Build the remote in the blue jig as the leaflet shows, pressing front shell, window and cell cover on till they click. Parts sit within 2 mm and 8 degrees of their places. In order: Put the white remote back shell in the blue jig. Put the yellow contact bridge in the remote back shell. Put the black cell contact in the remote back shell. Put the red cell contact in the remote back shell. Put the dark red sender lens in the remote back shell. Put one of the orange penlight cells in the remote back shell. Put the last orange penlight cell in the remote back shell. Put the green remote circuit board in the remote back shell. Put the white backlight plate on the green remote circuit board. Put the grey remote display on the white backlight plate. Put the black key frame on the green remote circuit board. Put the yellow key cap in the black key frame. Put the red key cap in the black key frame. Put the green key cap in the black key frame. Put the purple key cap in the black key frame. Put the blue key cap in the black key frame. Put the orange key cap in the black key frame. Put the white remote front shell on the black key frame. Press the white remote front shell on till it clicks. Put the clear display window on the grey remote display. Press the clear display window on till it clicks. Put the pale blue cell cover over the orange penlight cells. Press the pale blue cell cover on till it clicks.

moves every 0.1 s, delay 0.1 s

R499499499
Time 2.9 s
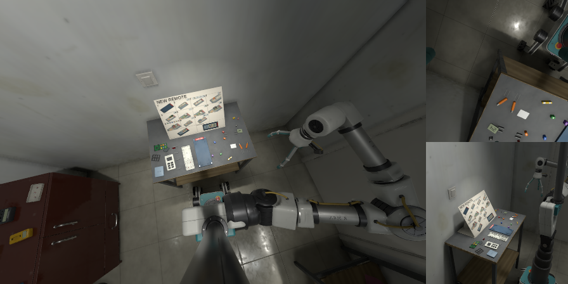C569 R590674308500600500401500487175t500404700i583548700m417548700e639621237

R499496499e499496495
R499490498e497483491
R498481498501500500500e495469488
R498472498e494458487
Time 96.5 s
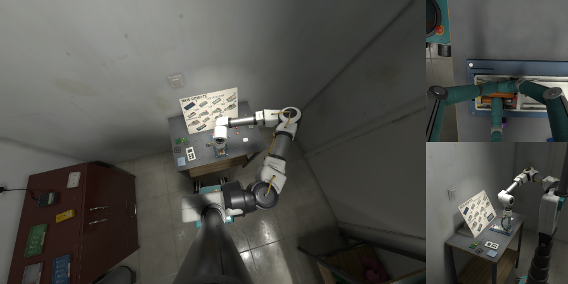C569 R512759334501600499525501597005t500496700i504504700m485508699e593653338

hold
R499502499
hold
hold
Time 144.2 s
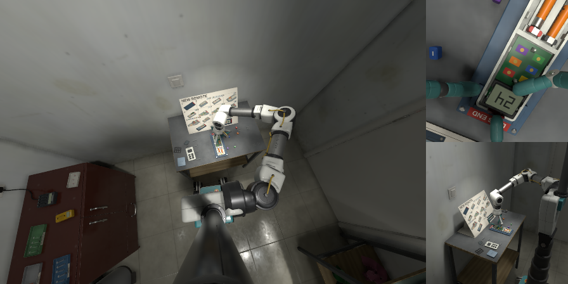C569 R511765362500600500402500480043t500472667i524514668m476514667e589653340

Rt500500501
hold
hold
hold
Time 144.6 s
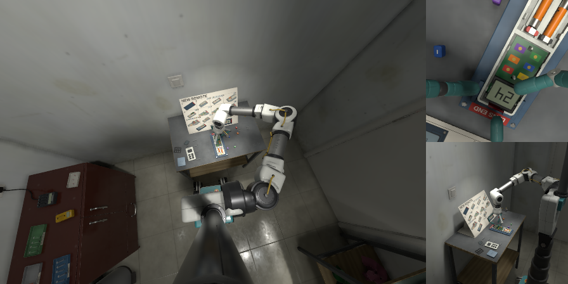C569 R511763362500600500402500480044t500471668i525514668m476514667e589653340

R497493498500497500500t500495509i505503509m495503509
R492488497500492500500
R479487493500480500500i503502506m497502506
R465490488500467500500
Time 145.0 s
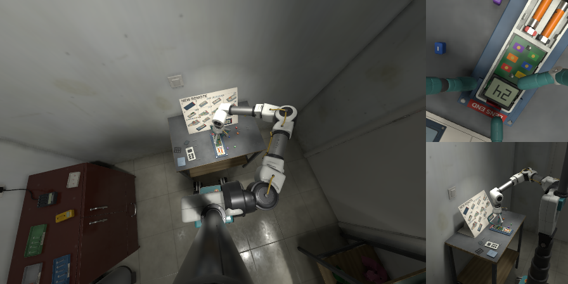C569 R510761362500600500403500476055t500466676i529517676m471517676e589652340

R452493484500454500500
R443495482500446500500e453499516
R439495481501441500500
R438496480501439500500
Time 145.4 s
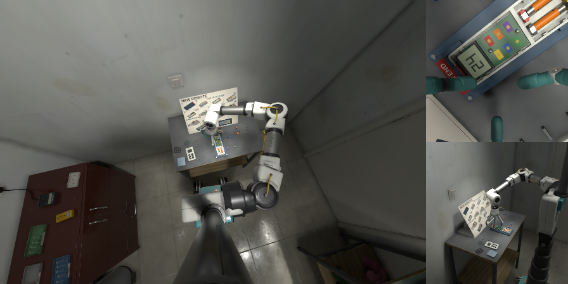C569 R495759357500600500426500432055t500466677i529517676m471517676e578652344

R437496479501439500500
R437496479500439500500
R437495479500439500500
R437495479500438500500
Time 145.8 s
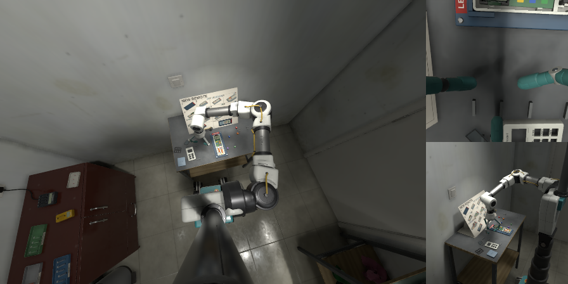C569 R476758351500600500485500401055t500466677i529517676m471517676e560653348

R437495479500438500500
R437496479500438500500
R438496479500439501500e442505494
R438496479500439501500
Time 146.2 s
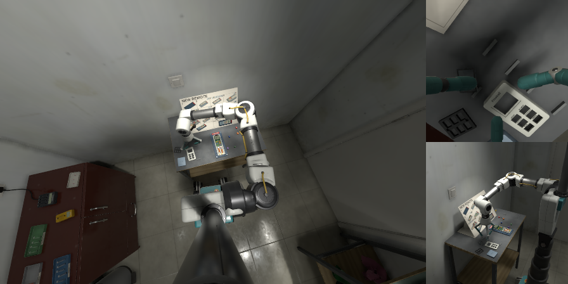C569 R454757344501600499558499418055t500466677i529517676m471517676e537655348

R441495480501442501500
R446496482501446501500
R454497485501454501500
R462498487500462500500
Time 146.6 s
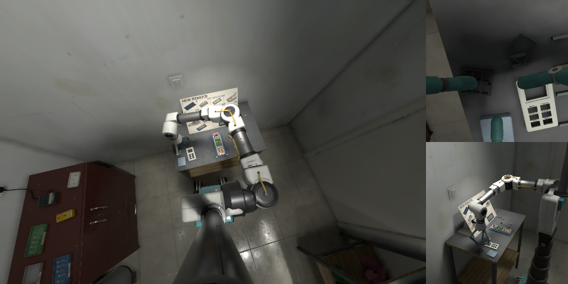C569 R438756340500600500592500460055t500466677i529517676m471517676e524657346

R472498490500473500500
R481498493500482500500
R489498496500490501500
hold
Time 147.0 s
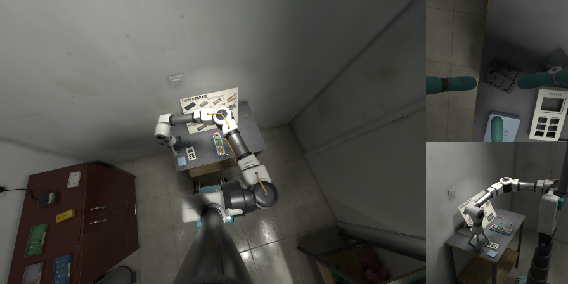C569 R430756337501600500599499490055t500466677i529517676m471517676e515658343

hold
hold
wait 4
R501500499
hold
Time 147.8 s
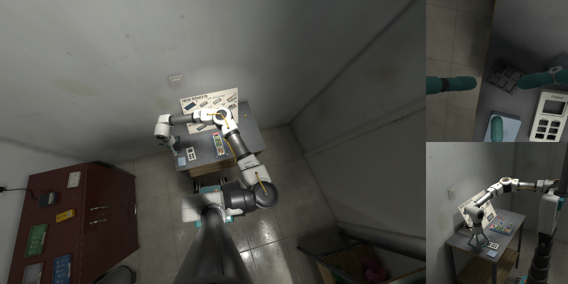C569 R429756337500600500600500492055t500466677i529517676m471517676e515659343

hold
hold
hold
R499509500501499502500
R499519501501499504500
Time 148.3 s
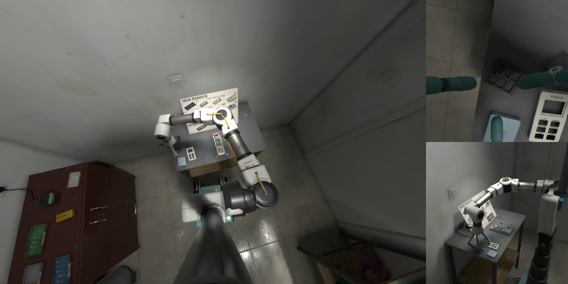C569 R429756337499600500600500492055t500466677i529517676m471517676e515659343

R498530503501499507500
R498536504501500508500
R498534503501500507500
R499528501
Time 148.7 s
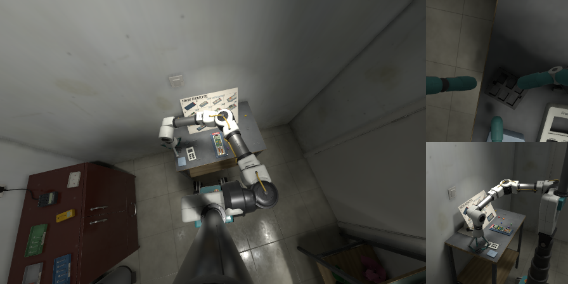C569 R428766338493600501599507493055t500466677i529517676m471517676e517664343

R499519500
R499513499500500501500
R499507499
hold
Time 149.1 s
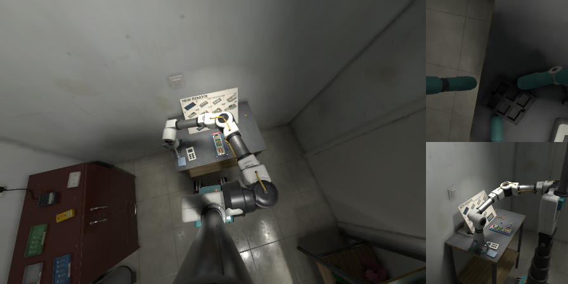C569 R428772339490599501599510493055t500466677i529517676m471517676e518669343

hold
Rt500503493i497499493m503499493
R499503499t500505491i495497492m505497492
Rt500504493
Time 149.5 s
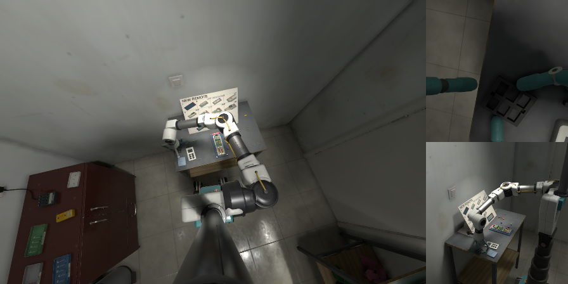C569 R428773339490599501599510493050t500469672i527516672m473516671e518669343

Rt500500502i498499501m501499501
Rt500501503i496499501m504499501
hold
Rt500502498i496499498m505499498
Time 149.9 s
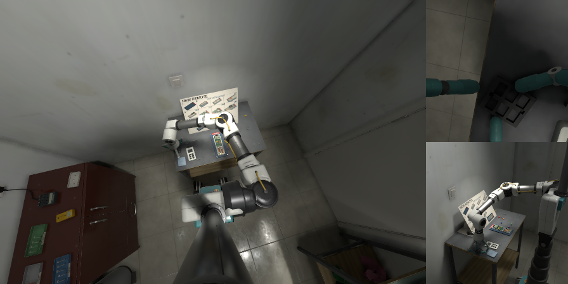C569 R428773339490599501599510493047t500471671i527514671m473514671e518669343

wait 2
Ri495499498m504499498
Rt500499499i497500497m503500497
R500495499t500500498i496499497
R500489499i495499497m504500497
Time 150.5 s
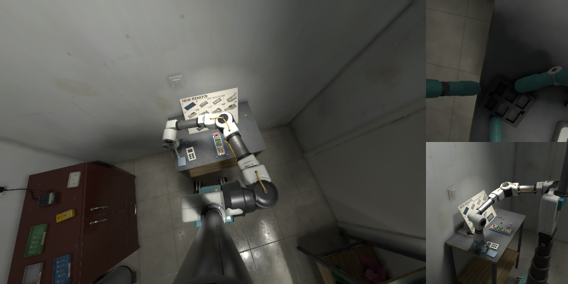C569 R428773339490599501599510493046t500472668i527514669m473514669e518669343

R500480499m505499497
R501473499500501500500i494499497
R514471502500506500500m507499498
R534475506500515499500i493499497
